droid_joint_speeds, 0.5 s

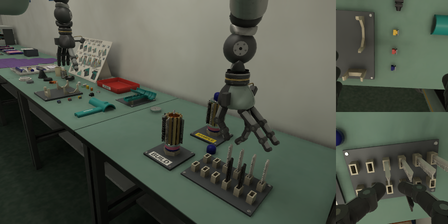R joints 93 64 -124 96 -62 -6 -149, 462 -458 122, -1 -10 -100, 0 -100 10, 15, tips 0 -17 145, 23 102 129, 0 15 147, -23 102 129. L joints -46 120 10 115 -45 3 -139, 402 437 182, 0 0 -100, 0 -100 0, 126, tips 0 76 145, 23 -74 147, 0 -74 147, -23 -74 147. Torso joints 826. Base. Camera -48 -697 404, 67 64 -38, 70 -71 4

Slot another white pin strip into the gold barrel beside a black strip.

[-0.12, -0.04, -0.02, -0.07, 0.14, -0.02, -0.06, 1.00, 0.000, 0.016, 0.000, 0.000, 0.000, 0.000, 0.000, -0.021, -0.002, 0.000, 0.000, 0.000, 0.00, 0.00, 0.00, 0.00, 0.00, 0.00, 0.00, 0.00, 0.000, 0.000, 0.000, 0.000, 0.000, 0.000, 0.000, 0.000, 0.000, 0.000, 0.000, 0.000, 0.000, 0.000, 0.000, 0.000]
